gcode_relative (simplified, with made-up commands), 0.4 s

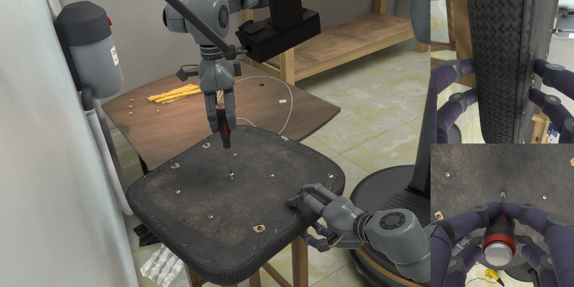R 679 -323 380, 0 0 -100, -71 -70 0, 0, tips 23 -10 175, 22 8 174, -22 6 174, -22 -9 174. L 647 -111 167, -11 -90 -42, -5 -42 91, 63, tips 22 46 175, 22 -37 175, -22 -36 174, -22 46 175. Camera 1243 319 873, -53 -65 -54, -71 69 -14

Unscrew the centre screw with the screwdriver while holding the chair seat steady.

T1 G91 G1 X-0.4 Y-0.1 Z0.0 A-0.2 B0.0 C26.6 S0.0
T2 G91 G1 X0.0 Y0.0 Z0.0 A0.0 B0.0 C0.0 S49.0
